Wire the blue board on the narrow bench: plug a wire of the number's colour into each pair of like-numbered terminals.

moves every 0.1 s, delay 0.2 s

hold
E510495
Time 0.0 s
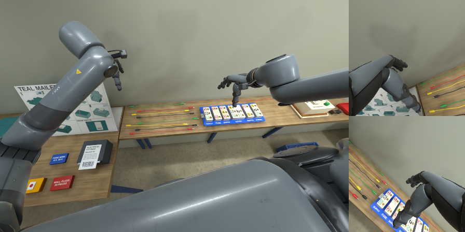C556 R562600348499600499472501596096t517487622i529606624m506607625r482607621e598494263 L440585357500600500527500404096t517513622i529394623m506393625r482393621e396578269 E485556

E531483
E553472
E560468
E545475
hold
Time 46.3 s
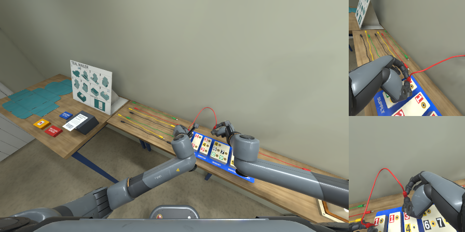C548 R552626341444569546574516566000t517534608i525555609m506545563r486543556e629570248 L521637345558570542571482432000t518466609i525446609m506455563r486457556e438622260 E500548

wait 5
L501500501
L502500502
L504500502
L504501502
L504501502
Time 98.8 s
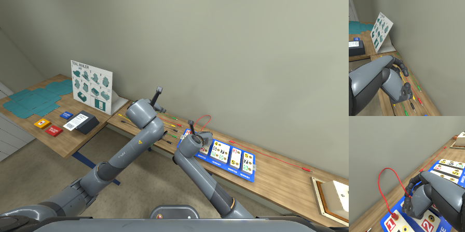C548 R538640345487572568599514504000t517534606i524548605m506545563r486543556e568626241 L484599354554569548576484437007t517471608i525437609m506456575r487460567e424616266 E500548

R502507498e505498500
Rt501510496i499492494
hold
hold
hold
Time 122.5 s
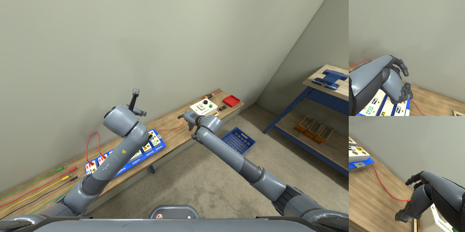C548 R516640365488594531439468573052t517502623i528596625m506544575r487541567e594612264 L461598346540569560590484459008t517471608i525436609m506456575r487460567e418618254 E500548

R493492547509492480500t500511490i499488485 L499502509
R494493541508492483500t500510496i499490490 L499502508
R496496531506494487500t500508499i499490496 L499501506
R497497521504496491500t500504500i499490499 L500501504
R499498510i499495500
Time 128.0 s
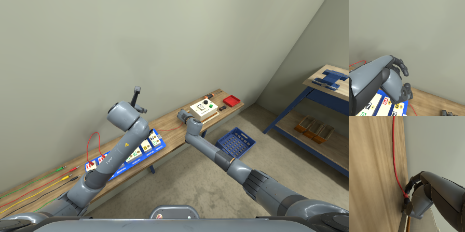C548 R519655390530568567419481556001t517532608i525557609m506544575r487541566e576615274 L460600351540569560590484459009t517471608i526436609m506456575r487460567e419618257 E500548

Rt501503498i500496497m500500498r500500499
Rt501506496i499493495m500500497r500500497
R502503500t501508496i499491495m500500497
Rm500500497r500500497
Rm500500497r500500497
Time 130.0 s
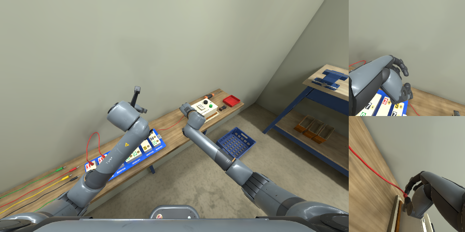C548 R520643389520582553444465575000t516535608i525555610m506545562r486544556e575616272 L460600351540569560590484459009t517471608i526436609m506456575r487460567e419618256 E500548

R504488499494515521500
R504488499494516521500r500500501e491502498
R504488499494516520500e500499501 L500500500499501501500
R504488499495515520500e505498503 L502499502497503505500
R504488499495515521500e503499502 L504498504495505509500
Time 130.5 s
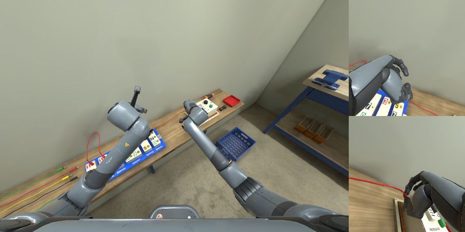C548 R521637388499592540483460590000t516535608i525555610m506545563r486543555e568619269 L460600351540570560590484459009t517471608i526436609m506456575r487460567e419618256 E500548

R504488499494516521500e502499502 L507497506492507514500
R504488498494516521500e499500501 L508496508489509517500
R505489498494515521500e501499501 L509496509488511519500
R504490498494515520500e500500500 L509496508488512519500
R504490498495514518500e502499501 L510496507489511518500e488468536
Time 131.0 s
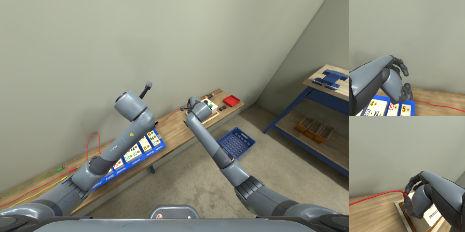C548 R523631387473590534524472593000t516534608i525555610m506545563r486544556e569619270 L463599354529585544586497449009t517471608i526436609m506456575r487460567e418613267 E500548

R503491498496513517500e500500500 L511496507490510517500e464438544
R505490497495513518500e502500499 L508497508490510517500e461420545
R506488495494514520500e502501498 L506497508488510518500e478424538
R512486491495515520500e499503493 L508497507487511519500e498438532
R520483486495515519500e500505488 L511497507487511520500e509448527
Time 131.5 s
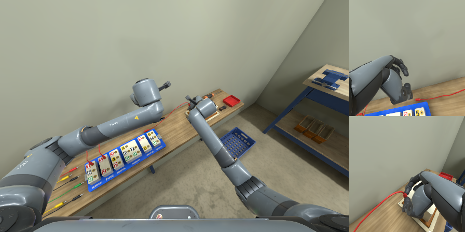C548 R524625385452581534553496585000t516534608i525555610m506545563r486544556e569619270 L467598357503598522572513432009t517472608i526436609m506456575r487460567e408588288 E500548

R528481479496510514500e509505484 L511497508487512519500e516456524
R533481475498504507500t504515492i499485489e516504480 L511498508488512519500e520462520
R528498478t505517491i499482487e515504477 L511503508488512520500e524470518
R518521486t505520488i499480484e509505477 L512510508488511520500e527474516
R508531494t505521487i498479483e503505481 L512524508490510516500e527478514
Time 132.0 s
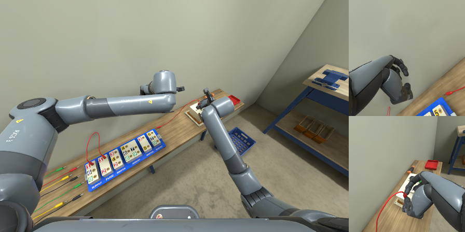C548 R537616376440569539566516574000t516535608i525555610m506545563r486544556e573621263 L471598361469595501550517415009t517472608i526436609m506456575r487460567e412561303 E500548

R502527499t505517491i499483487e500503488 L510538508492507512500e527482511
R499516500t504513493i499486490m500500499e499501494 L506547506495504507500e523496508
Re500501498 L504549504e516513504
Rm500500501 L504548503e512522502
R500499500m500500501 L504545503e512522501
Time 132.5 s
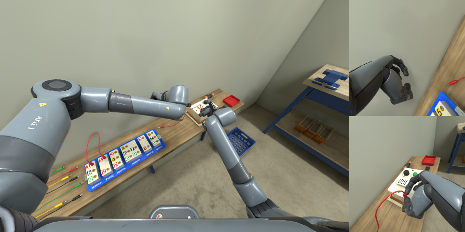C548 R540628373440570538566516574000t517534608i525555610m506545562r486544556e575623254 L474615364447584492535513407009t517472608i526436609m506456575r487460567e426551310 E500548

L503537503
L502528501
L501516500
hold
hold
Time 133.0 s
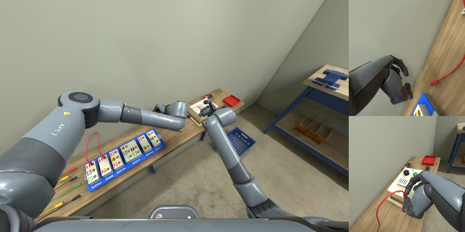C548 R540628374440570539566516574000t517534608i525555610m506545563r486544556e575622254 L476635366447585492535513407009t517472608i526436609m506456575r487460567e432562311 E500548

hold
hold
hold
L500500500
hold
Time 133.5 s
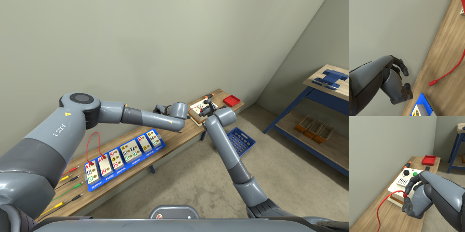C548 R540628374440570539566516574000t517534608i525555610m506545563r486544556e575622255 L476635366448585493535513407009t517472608i526436609m506456575r487460567e433562311 E500548

hold
L501504500500500503500t500503500i500497500
L502509500500500506500t500504500i500496500
L503516499499500510500
L504521499499500512500
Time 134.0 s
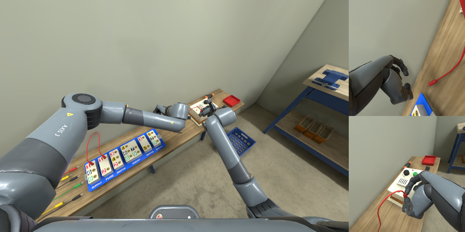C548 R540628374440570539566516574000t517534608i525555610m506545563r486544556e575622255 L477636366445583493534514407011t517473608i526434609m506456575r487460567e434563311 E500548

L504526499499500513500
L503528500499500513500
L502524499499500508500
L501516499500500504500
L500508500
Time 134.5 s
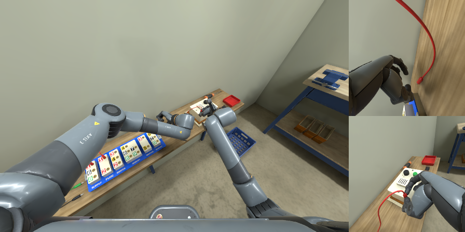C548 R540628374440570539566516574000t517534608i525555610m506545563r486544556e575622255 L477648366429569490531519407014t517475608i526432609m506456575r487460567e448572310 E500548

hold
L500500500
hold
hold
L499501500
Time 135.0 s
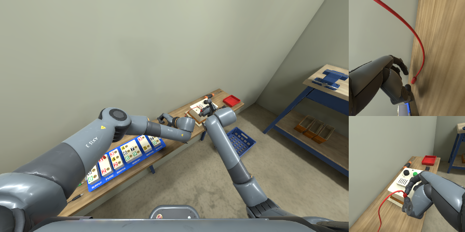C548 R540628374440570539566516574000t517534608i525555610m506545563r486544556e575622255 L478651366427568490531520407014t517475608i526432609m506456575r487460567e452576309 E500548

L499503500e502498500
L500504500
L501503500
L500503499
L500503500
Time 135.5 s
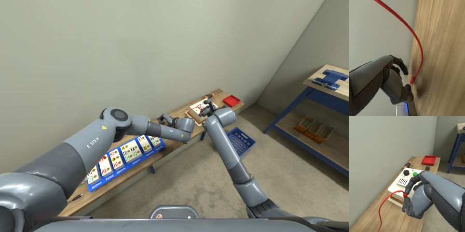C548 R540628374440570539566516574000t517534608i525555610m506545563r486544556e575622255 L478653366427568490531520407014t517475608i526432609m506456575r487460567e453576309 E500548

L500503500
L500503500
L500503500
L500504500
L500504499
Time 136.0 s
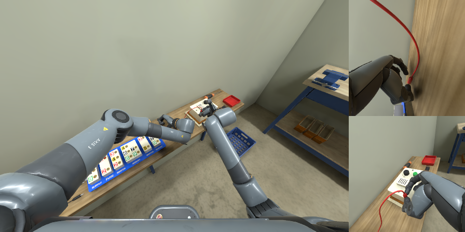C548 R540628374440570539566516574000t517534608i525555610m506545563r486544556e575623254 L478654366427568490531520407014t517475608i526432609m506456575r487460567e453577308 E500548

Rt504513494i499486489 L500504499
L500503500
L500500500
hold
Lt501500500
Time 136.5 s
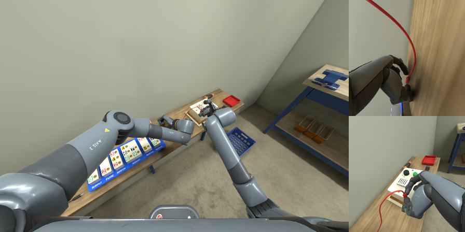C548 R540628374440570539566516574000t518534608i525555610m506545563r486544556e575623255 L478656366427568490531520407014t516475608i526432609m506456575r487460567e454578308 E500548

hold
hold
Lt501500500
hold
hold
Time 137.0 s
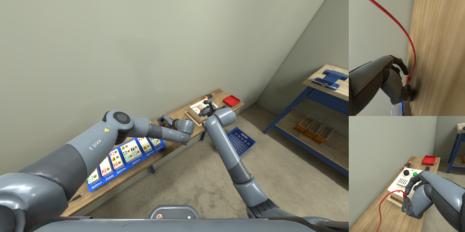C548 R540628374440570539566516574000t518534609i525555609m506545563r486544556e575623255 L478656366427568490531520407014t517475608i526432609m506456575r487460567e454578308 E500548

L499499500
L499497500
L498497501
L498498501
hold
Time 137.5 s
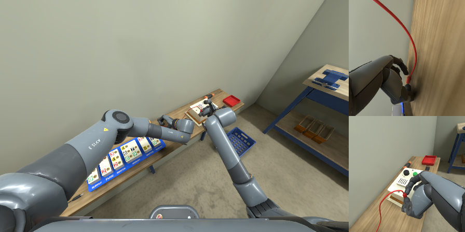C548 R540628374440570539566516574000t518534609i525555609m506545563r486544556e575623254 L477655366427568490531520407014t518475608i526432609m506456575r487460567e453577308 E500548

L499500500
hold
hold
hold
L500501499
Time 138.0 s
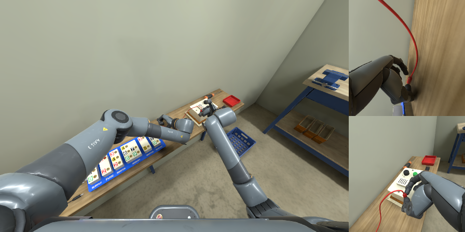C548 R540628374440570539566516574000t518534609i525555609m506545563r486544556e575623255 L477655366427568490531520407014t518475608i526432609m506456575r487460567e453577308 E500548

L500502499
L500502500
L500502500
L500503500
L500503500t500499500i500502499
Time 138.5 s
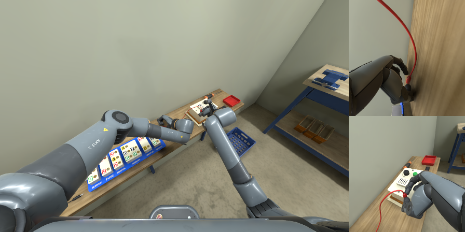C548 R540628374440570539566516574000t518534609i525555609m506545563r486544556e575623255 L477656366427568490531520407014t518475608i526432609m506456575r487460567e453577308 E500548

L500503500t500495500i499506499
hold
Li499505500
Li500504500
Li500504500
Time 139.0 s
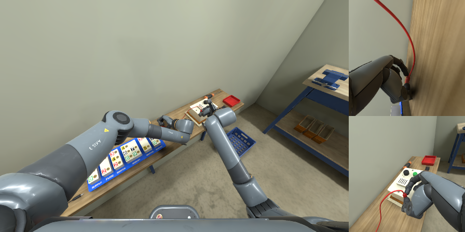C548 R540628374440570539566516574000t518534609i525555609m506545563r486544556e575623255 L477656366427568490531520407008t516471607i525437608m506456575r487460567e453578308 E500548

Lt501498500i500504500
Lt501497500i500504500
L500503499t500497500i499504500
Rt502513494i499487491 Lt500497500i500504500
Lt500497500i500504500
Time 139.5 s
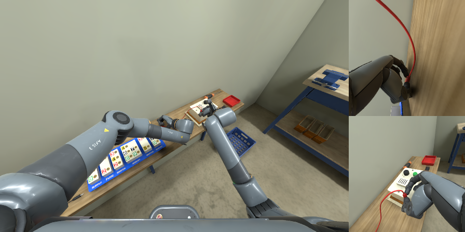C548 R540628374440570539566516574000t518534609i525555609m506545563r486544556e575623255 L477656366427568491531520407003t517468607i525441608m506456575r487460567e454578308 E500548

L500503498t500496500i499504501
Lt500501500i500500501
Rt503514493 L500503498t501498498i500503498m500500499r500500499
Lt501494496i499506496m500500497r500500497
Lt501492496i499508496
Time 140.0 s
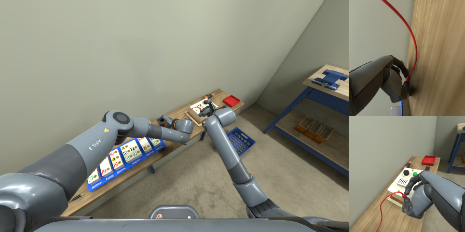C548 R540628374440570539566516574000t517534609i525554609m506545563r486544556e575623255 L477656366427568491531520407000t517466608i525443609m506456575r487460567e453578308 E500548

Lm500500497r500500497
Lt502492497m500500497r500500497
Lm500500497r500500497
Li499508496m500500497r500500497
Lm500500497r500500497
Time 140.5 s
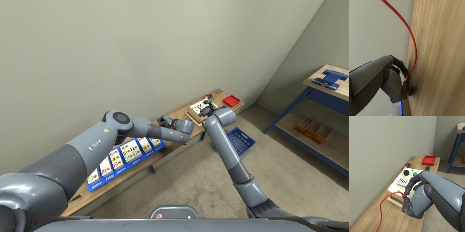C548 R540628374440570539566516574000t517534609i525554609m506545563r486544556e575623255 L477656366427568491531520407000t517465607i525443608m506456570r487460562e453578308 E500548

L500502499t502491497i499509496m500500497
R500499500 L500496499t503484492i499516491m500500497r500499498
R499498498500501500500 L500487499500500499500t505476486i498522484
R497492493500503500500 L499478499502499496500t505478487i499520485m500499498r500499499
R494484486500506500500 L498474497504497493500t505481489i499518487m500500497r500499498
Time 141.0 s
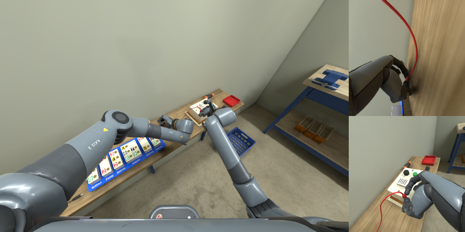C548 R540628373440570539566516574000t517534609i525554609m506545563r486544556e575622254 L477655366428568491531520407000t516465607i525444609m506456566r487459558e453578308 E500548

R492479482500508501500 L498472494507494488500t504485492i499515490m500500497r500499498
R492479481500508501500t503516491i499487491 L498471492510492483500t504487494i499513492m500499498e467483503
R494482484499507500500t504519489i499484489e498501498 L497472491512491480500t504484492i499516490m500499500r500499499
R494485487499505500500t505522487i499482487e503500501 L497472491512491479500t505482490i499518488r500499500
R496487489500504500500t505524485i498480485e506499502 L497472490512491479500t505479487i498520485
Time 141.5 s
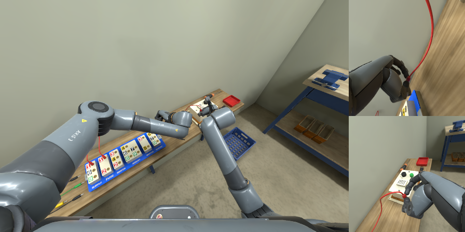C548 R538619366444569546574517565000t517534609i525554609m506545563r486544556e571624251 L477641363445583495543523413000t516464608i525444609m506455562r486458556e440570310 E500548

R495487490500505500500t505522486i499482486e503499502 L497471490513490479500t506477485i498522483
R495487489500505500500t504518489i499485490m500500499r500500499e498500502 L496472490513490479500t506474483i498524480
R495487488499505501500t503515492i499489493e494501501 L496473489512490479500t507474483
R495487489499505501500 L496473489512491479500
R495487489500505500500r500500501e499499504 L497474489513491479500
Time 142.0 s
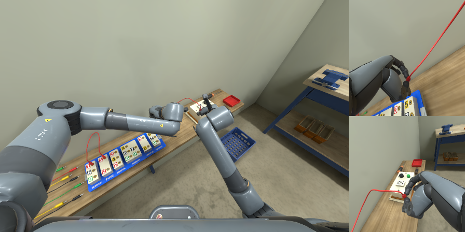C548 R535612360449569550580517558000t517534609i525554609m506545563r486544556e571624252 L476626358481598511567521428000t515464608i525444610m506454563r486457556e420565306 E500548

R496487489500505500500e502499505 L497475490513491479500
R496487489500504500500e504498507 L498474490513491478500
R495487489500504500500e502498508 L498474489512491478500t507477485i499522482
R495487489499505500500e497499507 L497475489512490479500t506481488i499519485
R496487489499505501500e493500506 L497477490512491480500t505485491i499515489m500500499r500500499
